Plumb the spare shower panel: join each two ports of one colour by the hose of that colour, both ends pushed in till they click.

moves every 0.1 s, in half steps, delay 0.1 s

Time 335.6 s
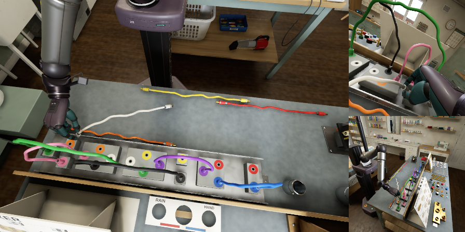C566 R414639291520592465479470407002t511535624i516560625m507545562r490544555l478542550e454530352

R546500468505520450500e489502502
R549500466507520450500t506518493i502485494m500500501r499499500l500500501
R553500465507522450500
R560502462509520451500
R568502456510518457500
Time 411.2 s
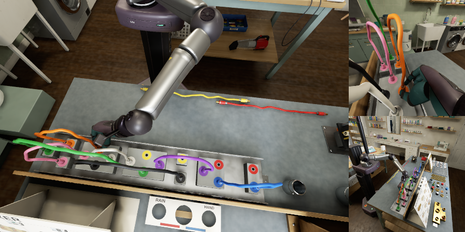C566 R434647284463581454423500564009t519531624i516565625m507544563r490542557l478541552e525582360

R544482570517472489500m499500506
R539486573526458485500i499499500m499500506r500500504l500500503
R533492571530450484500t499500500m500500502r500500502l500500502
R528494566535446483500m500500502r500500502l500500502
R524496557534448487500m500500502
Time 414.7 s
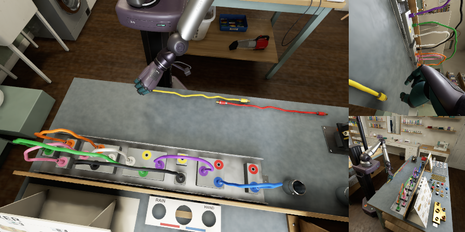C566 R467645348434573516476500403011t515528624i515565626m507543575r490540566l479539560e547540409

R515530540e521546560
R507524522e509524525
Re503508507
hold
hold
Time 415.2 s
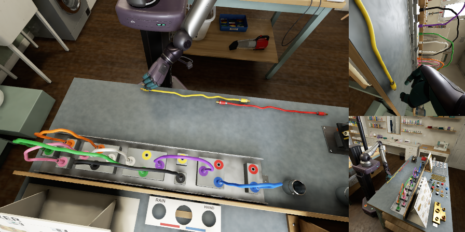C566 R470650356426567508489499401011t515528624i515565626m507543575r490540566l479539560e553550423

hold
hold
hold
R498500498
hold
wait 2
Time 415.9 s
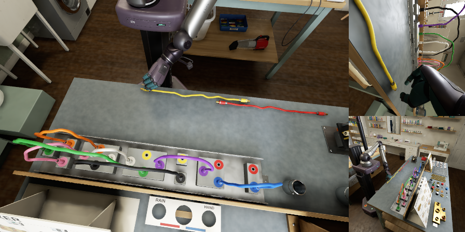C566 R471650355426567508488500401011t515528624i515565626m507543575r490540566l479539560e553550423

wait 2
Re491478475
Re485464458
Re480454446
Re477452441
R498500502500500500500e472450436
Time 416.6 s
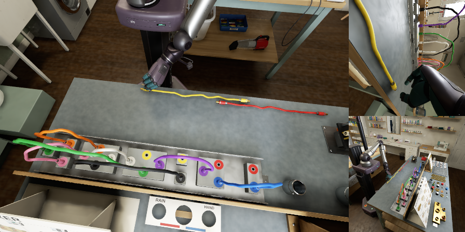C566 R470650355426567509488500401011t515528624i515565626m507543575r490540566l479539560e551546417

Re465448428
Re457448420
R500508500498498500500e468474435
R500530502490496500500e509534479
R500548502487494501500e539582517
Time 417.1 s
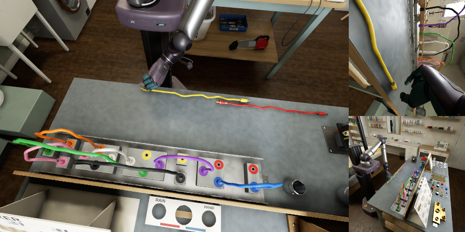C566 R470650355426567508488500401011t515528624i515565626m507543575r490540566l479539560e543536402

R499554504489496502500
R497542503494498501500
R498524502
R498510502
hold
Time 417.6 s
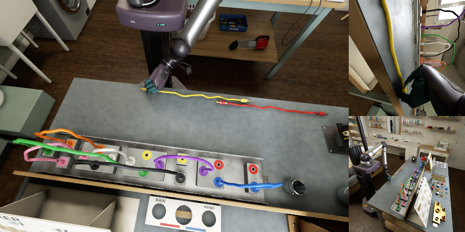C566 R471660355425567502491493401011t515528624i515565626m507543575r490540566l479539560e550550404

hold
R498500502t500505500i500495500
hold
Rt501505500i501494500
Rt501505500i501494500
Rt500502500i500499500
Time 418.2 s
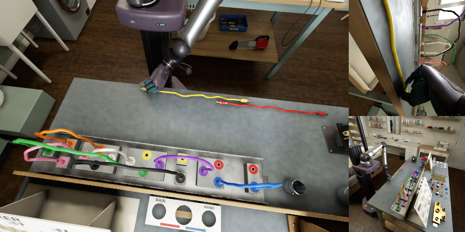C566 R471660355426567502491493401005t514532624i515561626m507543575r490540566l479539560e550550405

Rt501508498i501490497m500500499r500500499l500500499
Rt502518493i503481492m500500497r500500497l501500497
Rt503526489i505473488
Rm500500497r500500497
Rt503525490i505474488m500500497r500500497l501500497
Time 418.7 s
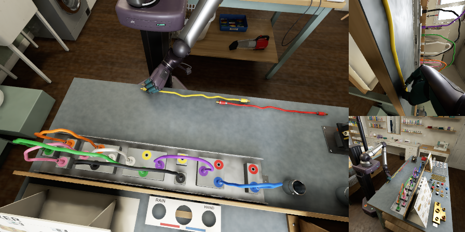C566 R471660355426567502491493401002t515534624i516559625m507544572r490540564l479539557e550550405

Rm500500497
Rm500500497r500500497
Rm500500497r500500497l500500498
hold
Rm500500497r500501497l500501498
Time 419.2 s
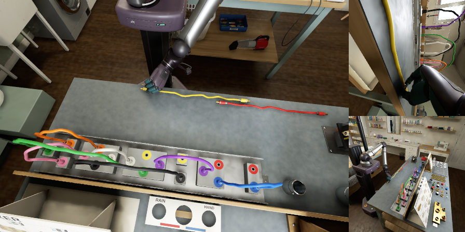C566 R471660355426567502491493401002t514535624i516559625m507544568r490540560l479539554e550550405

hold
Rt504525490m500500497l500501499
hold
R500498502m500501498r499501499l500501499
R510490509e490472491
R514486511e486468491
Rr500501499l500501499
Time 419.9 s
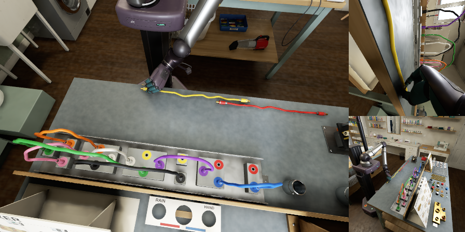C566 R471660356426567502491493401002t515535624i516559625m507545563r490541557l479541551e549549404

R503494505
hold
hold
hold
R495476497t504528488i505472486r500501500
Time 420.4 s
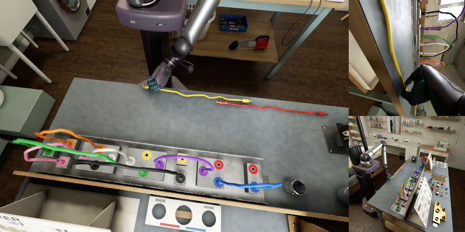C566 R473658357426567502491493401002t515535624i516559625m507545563r490542556l478542551e548546403

R490454490t504530487i506470485
R475440467t505530486i506469484
R458442443502500500500
R443454419506500499500
R434466405513500499500t505532485i507468483
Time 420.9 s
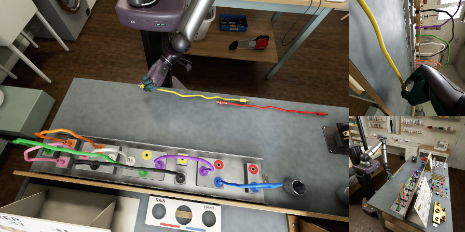C566 R468649350426567503491494401002t515535624i516559625m507545563r490543556l478542551e545538402

R429476398521500497500t505533484i507466482
R425480397530500497500t505535482i507465480
R425484397534498495500
R429484398532498495500e385454394
R429484398528498496500
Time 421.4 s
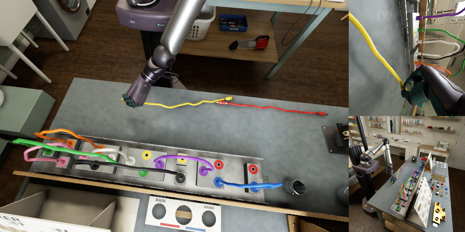C566 R453644328427566516491513401001t515535624i516558625m507545563r490543556l478542551e532533383

R429482398524498495500
R430482402516498493500
R433482407509498490500
R442484421498496483500
R454486434487494476500
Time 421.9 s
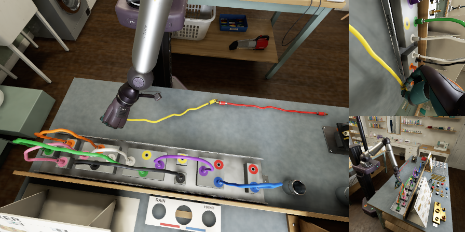C566 R439641306430567525492527404001t515535624i516558625m507545563r490543556l478542551e502523363

R468488452480494473500t505531485i506468483
R481492467476494472500t504528488i505471486m500500499
R491492475474494469500t504527488i505472486e609584498
R503490476468494468500t503521492i504478491r500500499e607596498
R510486474461494464500t503515494i503483493e569584493
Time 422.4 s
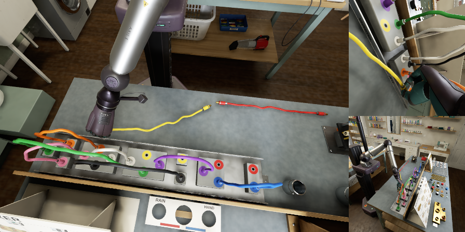C566 R434640297445583511501513401001t515535624i516558625m507545562r490543556l478542551e506530360

R514490476456494461500e547574490
R517492481452496458500t503518493i503481492e522562485
R522494486452500458500t503522492i504478491e506548483
R523496491452504458500t504526490i505475489e494532482
R524498495455506457500t503523492i504479491e486524480
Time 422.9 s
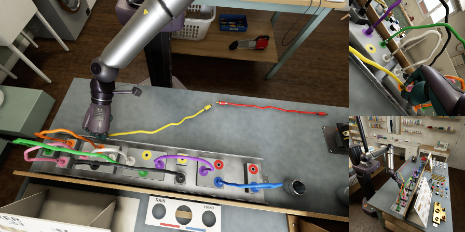C566 R439639291472594480502480402002t515534624i516558625m507545562r490543555l478542550e515544359

R524500495459508456500t503519493i503482493e478520479
R522498495463512457500t503517494i503484494e476512480
R522500495469516456500e475502484
R526500496473518455500e476494488
R526500494480520454500e478488491
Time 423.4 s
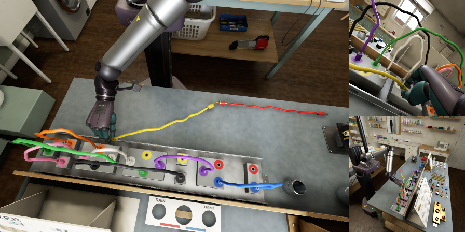C566 R446639288499589455483456412002t515534624i516558626m507545562r490543555l478542550e511548355

R527500492486522454500e479480495
R527500492492522455500
R527500490496522456500
R529500490498522454500
R529500490500524455500
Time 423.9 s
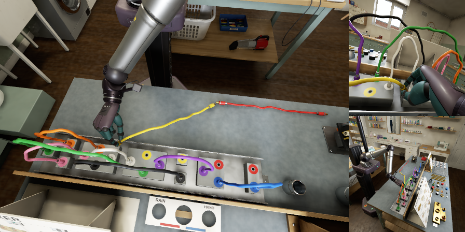C566 R453639286520582446455459421002t514534624i517558626m507545562r490543555l478542550e507544354

R529500490502524455500
R531500491504526456500e484466509
R533500489504526456500
R540500489506526458500
R542500485507524461500
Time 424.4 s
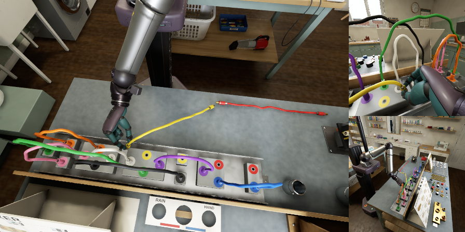C566 R461639283535573442430480432002t513534624i517558626m507545562r490543555l478542550e502536355

R551500483508520465500t506517494
R556502480507518471500
R555508482504512481500
R549512485
R529510490
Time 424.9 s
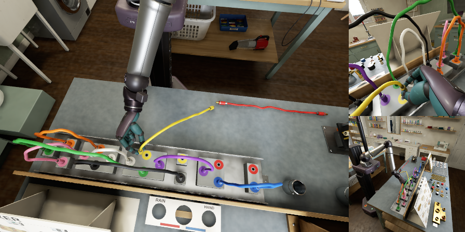C566 R472640278543567440419500442002t514534624i517558626m507545562r490543555l478542550e501531357

R513504497
hold
hold
Rt507521492i503480492
Rt507525490i503477489
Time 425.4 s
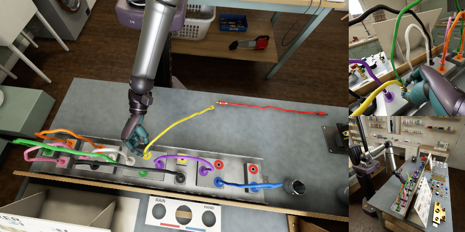C566 R475641277543567440419500442002t514534624i517558626m507545562r490543555l478542550e504532358

Rt507523491i502478490
Rt507517494i499483493
R497496503t507519493i499482492
Rt508524491i501479491
Rt508528488i503477489
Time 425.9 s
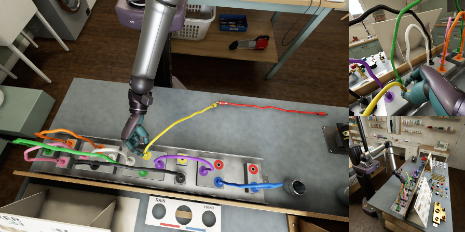C566 R475641278543567440419500442002t515533624i516557625m507545562r490543555l478542550e504532358

Rt507531486i505474488
Rt507534484i506471485
Rt507537481i506467482
hold
Rt506536481i507468482
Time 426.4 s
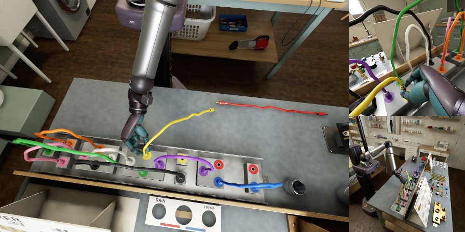C566 R475641278543567440419500442001t518534624i516557625m507545562r490543555l478542550e503532358

hold
hold
hold
Rt502535482
hold
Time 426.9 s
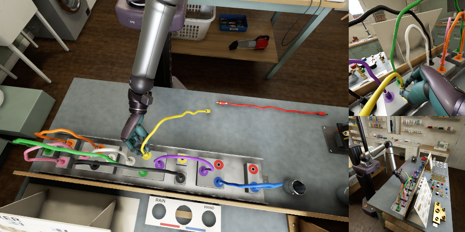C566 R475641278543567440419500442001t520535624i516557625m507545562r490543555l478542550e503532358

hold
R498500502502492500500
R496500501503482503500t500535482i507468482e472496489
R492498500503470503500
R490498500503466503500
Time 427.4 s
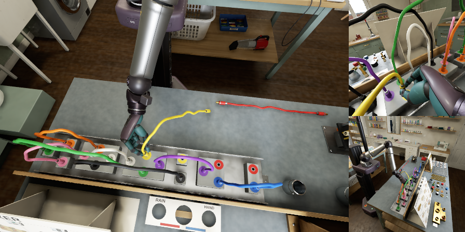C566 R475641278546569444422500437001t519535624i516557625m507545562r490543555l478542550e501532357

R492498500503468503500
R494498501503474503500
hold
R498498502502492500500
hold
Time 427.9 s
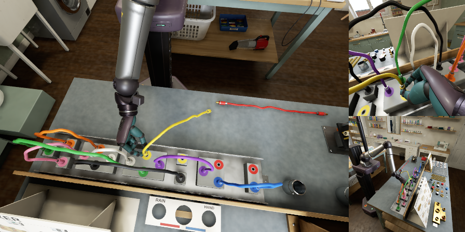C566 R474641278554571455436500423001t518535624i516557625m507545562r490543555l478542550e491530354

hold
hold
hold
Rt501535482i507467481
hold
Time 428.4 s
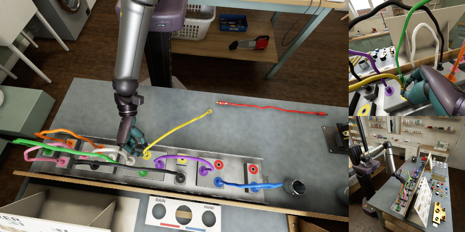C566 R474642278554571456437500423001t517535624i516557625m507545562r490543555l478542550e490530354

hold
Rt505534483i507467481
Rt507527486i506473484
Rt503498503i499504503m499499512r500497511l501497509
Ri499503503
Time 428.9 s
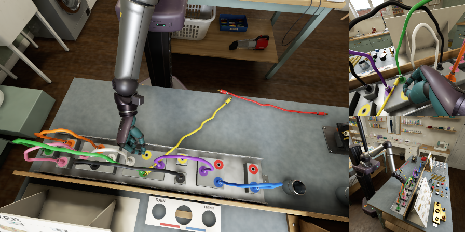C566 R474642278554571456437500423000t512543621i517550623m507545562r490543555l478542551e490530354

R498502502t502500502i500501502
R498508502t502508498i501492497r500500502
Rt503523491i504477489m500500498r500501498l500501498
Rt505533483i507468481m500500497r500500497l501500497
Rt504525489i505477488r500500497l501500497
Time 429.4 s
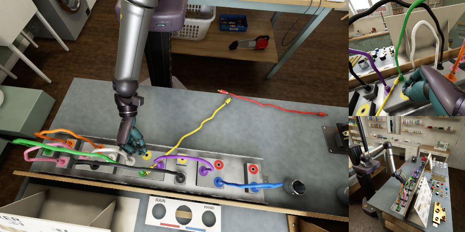C566 R474643277554571456437500423000t514542624i517551625m506544573r490540565l479539558e490531353

Rt504516493i503484493m500500497r500500498l500500498
R503496503501494504500t504510495i502489495m500500499l500501499
R511494505506484510500t503497498i501502499m500500501r500500501l500500501
R521490505511472517500t502486500i500514501r500500502l500500503
R528488504514462522500t501483500i499517501m500500502r500501503
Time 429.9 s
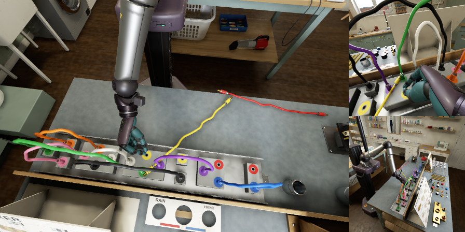C566 R476642278554574460441500419000t514541623i517552625m506544571r490540563l479540556e490530354

R534486506514452528500t500487501i498514501m500500502r500500502l500500502
R534486506515448532500t500494501m500500502r500500502e484472515
R532486505512446536500m500500502l500499501e491476514
R532486505510444537500e495480513
R532486505508444539500t500501500e501484513
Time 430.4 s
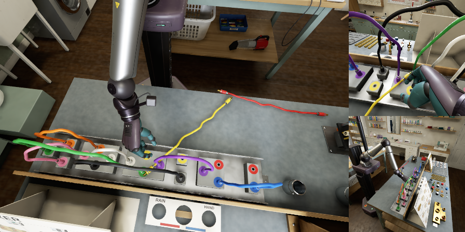C566 R483641280545588487473499404015t514526624i516568626m506544574r490540566l479539559e487524357

R531488507506444538500e508488512
R531488509502444537500e518492512
R531490509497444538500e526494512
R532492512493444537500t501501500
R533492510491446537500
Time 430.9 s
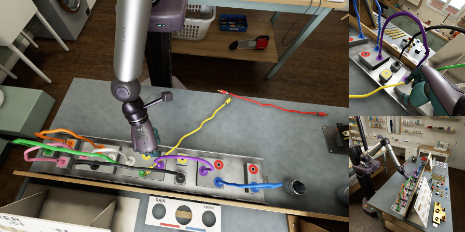C566 R489639281520598502516499401014t514527624i515568626m506544574r490540566l479539560e489521360

R534492512488446536500
R534492514482446533500
R535492518474452523500e524494514
R532494520463458508500e522500509
R530496519455466498500e526510504
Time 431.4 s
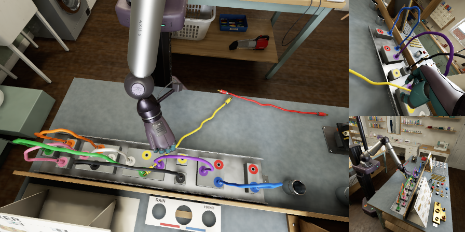C566 R496638284497600492553495415013t515528624i515568626m506544574r490540566l479539560e495520363

R529498519452468493500e530520497
R529502515458474494500
R530512513
R524520510488494499500
R515514507
